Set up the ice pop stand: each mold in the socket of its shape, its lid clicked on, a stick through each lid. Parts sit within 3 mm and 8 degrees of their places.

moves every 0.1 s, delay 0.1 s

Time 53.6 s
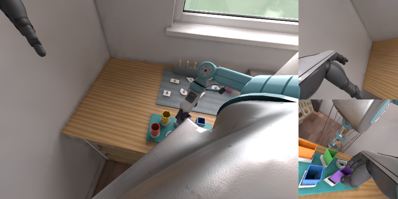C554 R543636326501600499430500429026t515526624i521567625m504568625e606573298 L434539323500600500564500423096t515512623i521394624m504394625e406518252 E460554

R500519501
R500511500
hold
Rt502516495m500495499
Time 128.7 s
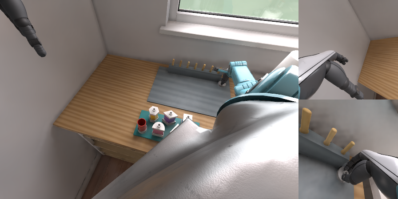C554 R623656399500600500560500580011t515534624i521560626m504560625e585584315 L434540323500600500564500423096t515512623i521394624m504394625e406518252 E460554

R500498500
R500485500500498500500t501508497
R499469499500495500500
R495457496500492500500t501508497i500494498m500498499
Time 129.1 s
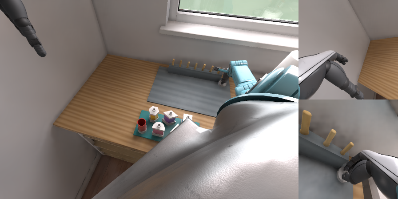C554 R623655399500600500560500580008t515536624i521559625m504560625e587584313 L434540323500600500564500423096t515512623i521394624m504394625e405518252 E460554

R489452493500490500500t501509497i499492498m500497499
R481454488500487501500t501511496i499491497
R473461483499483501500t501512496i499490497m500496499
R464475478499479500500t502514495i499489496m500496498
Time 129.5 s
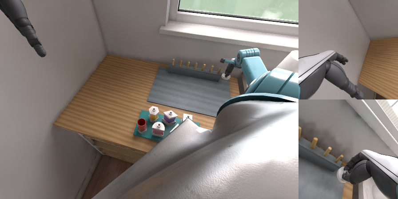C554 R618634396500600500547499588007t515537623i521559625m504559625e596584302 L434540323500600500564500423096t515512623i521394624m504394625e405518252 E460554

R458488474500477500500
R455496472499476501500t502515495i499489496m501495498
R454499472499475501500
R454500471499475501500
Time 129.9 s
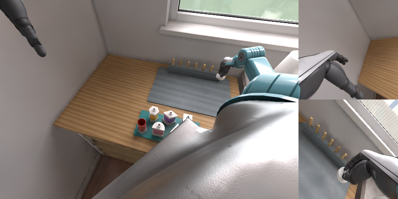C554 R601627386501600500516500599006t515537623i520559625m504558624e600586290 L434540323500600500564500423096t515512623i521394624m504394625e406518252 E460554

R455500471499475501500
R455500472500475501500
R454500472500475501500
R454500472499475501500
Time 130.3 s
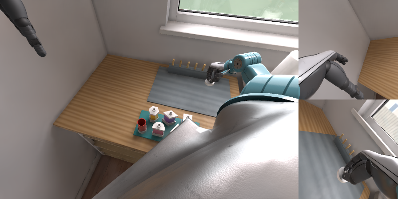C554 R582627374501600500480500598006t515537624i520559625m505559625e602586280 L434540323500600500564500423096t515512623i521394624m504394625e405518252 E460554

R454500472499475501500
R454500472499475501500
R454500471499475501500
R454499472500475501500
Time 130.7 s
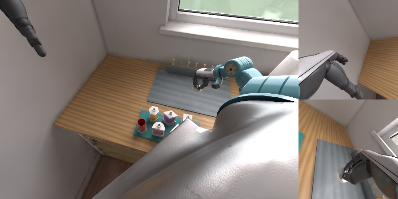C554 R563626362501600500446501584006t515537624i520559625m505559625e603585277 L434540323500600500564500423096t515512623i521394624m504394625e405518252 E460554

R454500472500475501500
R454500472500475501500
R454499472499475501500
R455499472499475500500
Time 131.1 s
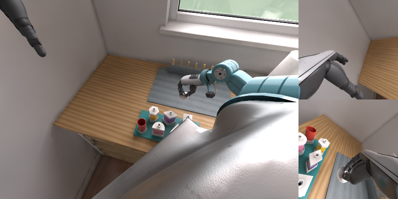C554 R543626350501600500419500559006t515537624i520559625m505559625e604583279 L434540323500600500564500423096t515512623i521394624m504394625e405518252 E460554

R455499472500475500500
R455499472500476501500
R455499472499476501500
R455499473499475501500e481506534
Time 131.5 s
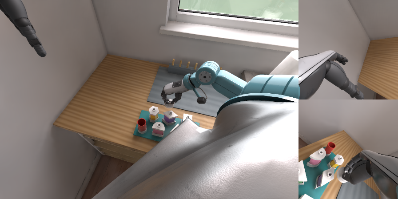C554 R526626339501600500405501530006t515537624i520559625m505559625e603583289 L434540323500600500564500423096t515512623i521394624m504394625e405518252 E460554

R454499473499475501500e474511533
R455500473500476501500e468514530
R457501474500477500500e463516525
R464506478499481500500
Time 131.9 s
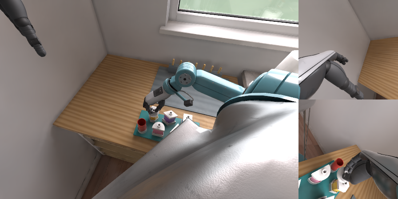C554 R504625326501600500401501490006t515537624i520559625m505559625e593586303 L434539323500600500564500423096t515512623i521394624m504394625e406518252 E460554

R474510485499486501500
R486508492500493501500
hold
hold
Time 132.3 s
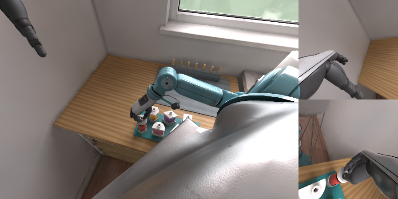C554 R493629319501600500405501469006t515537624i520559625m505559625e581592308 L434540323500600500564500423096t515512623i521394624m504394625e406518252 E460554

hold
R500501502498500501500
R500503504496500502500
R501510503
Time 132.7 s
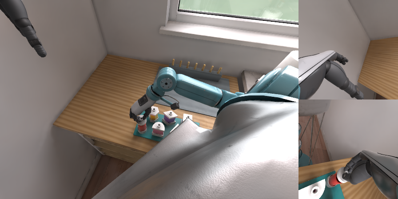C554 R493629319500600499405500469006t515537624i520559625m505559625e581592308 L434540323500600500564500423096t515512623i521394624m504394625e405518252 E460554

R500516501499500501500
R500516500
R500513500
R500511500
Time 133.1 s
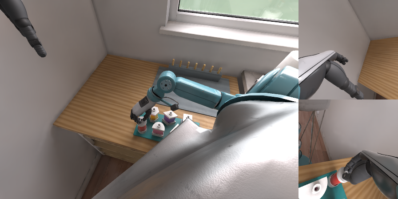C554 R493634320498600496405497469006t515537624i520559625m505559625e581593307 L434540323500600500564500423096t515512623i521394624m504394625e405518252 E460554

R500509500
hold
hold
hold
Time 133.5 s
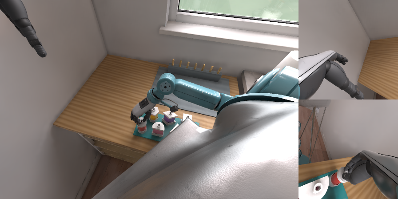C554 R492636320498600496405497469006t515537623i520559625m505559625e581593307 L434540323500600500564500423096t515512623i521394624m504394625e405518253 E460554

R500504500t501508497i500494498m500498499
R500500500t499500500i499500500m500500501
Rt500499500i500501500m500501500
R500500500t500498500i500502500m500502500
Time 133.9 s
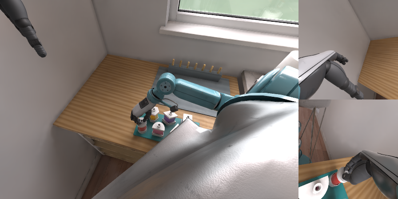C554 R493636320499600496405497469008t515536624i520560625m504559625e581593306 L434540323500600500564500423096t515512623i521394624m504394625e405518252 E460554

Rt500498500i500502500m500503500
Rt500497500i500503500m500503500
R500500500t500497500i500503500m500503500
Rt500497500i500501500m500501500
Rt500497500
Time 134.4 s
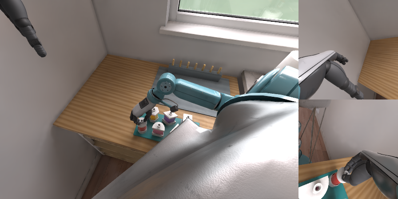C554 R493636320498600496405497469015t515533623i521564625m504563625e581593306 L434540323500600500564500423096t515512623i521394624m504394625e405518252 E460554

R500498500t500496500i500501500m500501500
R500486500i500502500m500502500
R500473500t500497501
R500468500m500502500
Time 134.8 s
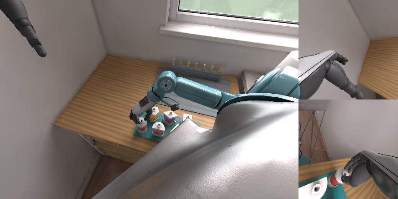C554 R493632320498600496405497469020t515529623i521565625m504564625e582593307 L434540323500600500564500423096t515512623i521394624m504394625e405518252 E460554

R500471500
R500483500
R500494500
hold
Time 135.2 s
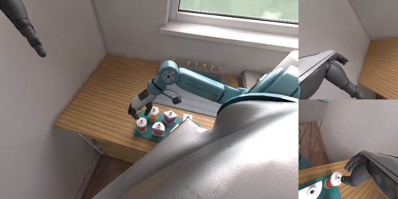C554 R493622320498600496405497469022t515528624i521565625m504566625e582590311 L434540323500600500564500423096t515512623i521394624m504394625e405518252 E460554

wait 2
Rt500496501i500506502m500497498
Rt500484502i499519502m500484486
Rt500470501i496530501m501479469
Rt501465498i495530498m502481460
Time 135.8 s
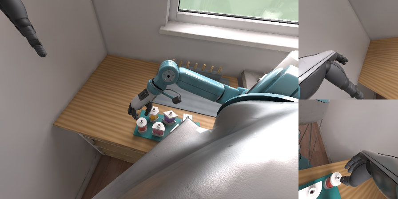C554 R493622320498600496405497469028t514524625i520572627m504561621e582590311 L434540323500600500564500423096t515512623i521394624m504394625e405518252 E460554

Rt501474497i496523496m502493465
Rm501499480
hold
Rt500498499m500500497
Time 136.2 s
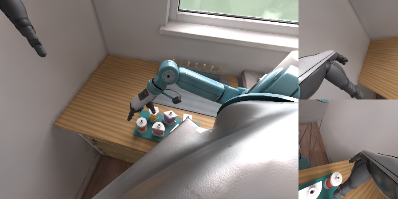C554 R493622320498600496405497469068t515490624i516604624m506543578e582590311 L434540323500600500564500423096t515512623i521394624m504394625e405518252 E460554

Rm500500498
R502498506500503500500t500509501i500490502e501501498
R507495517500509500500t500515502i500484502e506498498
R513494529499515500500t500516501i500484501e512494498
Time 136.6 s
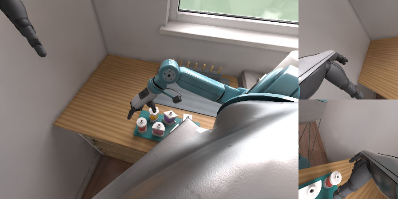C554 R493621322498600496404497472064t516493624i516600625m506544574e582590311 L434540323500600500564500423096t515512623i521394624m504394625e406518252 E460554

R518497539499520499500t499513500i499488500e514492497
R520500545500524499500t499511500i499489500
R521501547500525499500t500513500i500488500
R521502547500524500500t500514500i500489500
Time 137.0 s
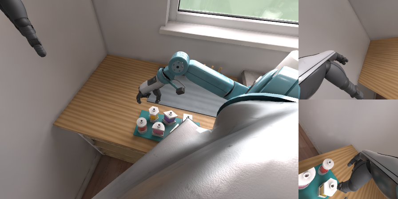C554 R501620338498600496400498503039t515509624i515583626m506544574e587587309 L434540323500600500564500423096t515512623i521394624m504394625e405518252 E460554

R521502547501524499500i500488500
R521502547501524499500t500509500i500488500
R520502548501525499500t500508500i500494500
R520503547500525499500t500504500i500496500
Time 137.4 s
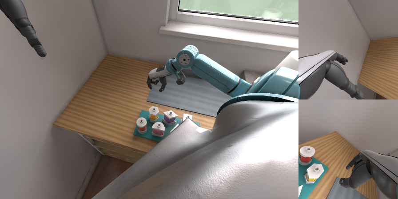C554 R510621359497600496407499538019t515522625i515569626m506544574e589585309 L434540323500600500564500423096t515512623i521394624m504394625e405518252 E460554

R520503547500524499500t501503499i501493499m500500499e491505504
R520503547501524499500t500501500i500497500m499500500
R520503547501525499500t500502499i500497499m499500500
R521502547501525499500t501509499i501492498m500500499
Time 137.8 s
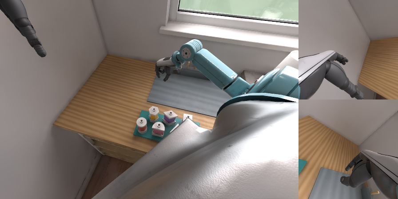C554 R519623379497600497427500568012t515526624i516564625m506543574e586587311 L434540323500600500564500423096t515512623i521394624m504394625e405518252 E460554

R520502547501524499500t500502500i500501500m500500501
R520503547501524499500t500504499i500496499m501500500
R520503547501524499500t499497501i499505501m500500501
R520503547501525498500
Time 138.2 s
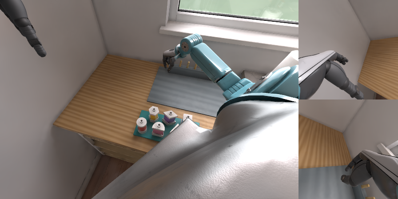C554 R529624399497600498456500590006t516531623i516561624m506543574e579587317 L434540323500600500564500423096t515512623i521394624m504394625e405518252 E460554

R519503547501525498500
R519503547501524498500
R519504547501524498500
R517506542501521498500
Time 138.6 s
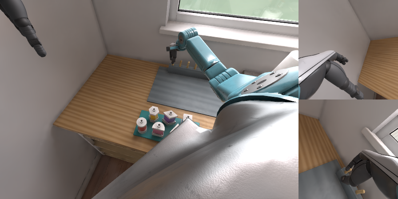C554 R538625419498600499491501600010t515528624i515564625m506544574e568583326 L434540323500600500564500423096t515512623i521394624m504394625e405518252 E460554

R513510532501517499500
R508509520502511499500
R503505509
R500501503501501499500
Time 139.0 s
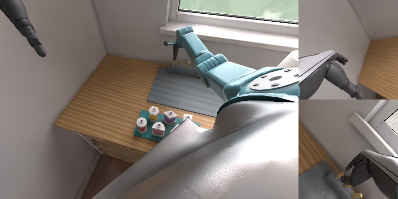C554 R543629431499600500513500599010t515528624i515564625m506544574e556576335 L434540323500600500564500423096t515512623i521394624m504394625e406518252 E460554

hold
hold
R499509501
R499518501t500504500i500498500
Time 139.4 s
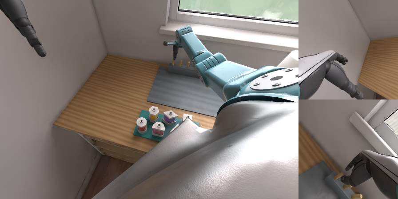C554 R543629431500600500513500599010t515528624i515564625m506544574e555575336 L434540323500600500564500423096t515512623i521394624m504394625e406518252 E460554

R499520500t500506500i500496500
R500517500t500506500i500496500
R500510500t500505500i500496500
Rt500501500i500499500
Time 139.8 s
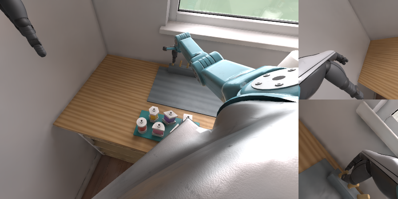C554 R543637431500600500513500599003t515534625i516561625m506543574e552574337 L434540323500600500564500423096t515512623i521394624m504394625e405518252 E460554

Rt501505499i501495499m500500499
Rt501509497i502492497m500500497
R500498500t501510497i502490497
R500483500i501491497m500500497
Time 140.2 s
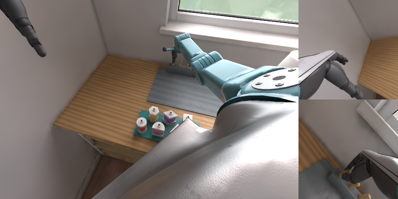C554 R543637431500600500513500599000t515536624i516559625m506544573e551574337 L434540323500600500564500423096t515512623i521394624m504394625e405518252 E460554

R500467500t501509497i501491497m500500497
R501454500m500500497
R500450498500498500500m500500497
R493460484500489500500
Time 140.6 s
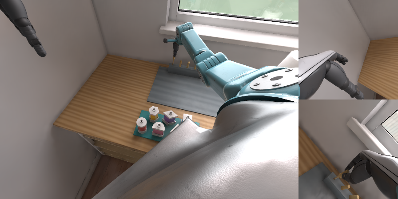C554 R543622431500600501513500599000t516537624i516558625m506544569e556575336 L434540323500600500564500423096t515512623i521394624m504394625e405518252 E460554

R486476468499479500500m500500497
R482488458499473500500
R480494455499470500500
R480497454499469500500m500500497
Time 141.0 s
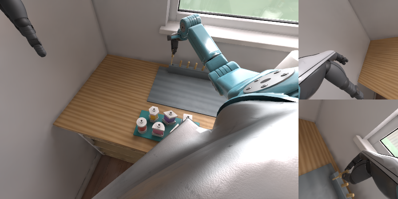C554 R536612418500600501482499598000t516537624i516558625m506544566e567579330 L434540323500600500564500423096t515512623i521394624m504394625e405518252 E460554

R480497454499469501500
R480498453499469501500
R480498453499469501500m500501498
R479498454499470500500
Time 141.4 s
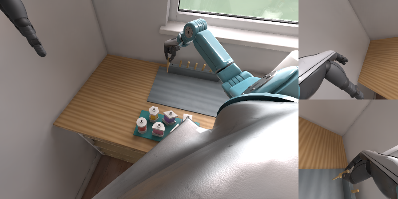C554 R528611398500600501440499580000t516537624i516558625m506544564e578583321 L434540323500600500564500423096t515512623i521394624m504394625e405518252 E460554

R479499455499470500500
R479499454498469501500
R480498454498469501500
R480498454499469501500
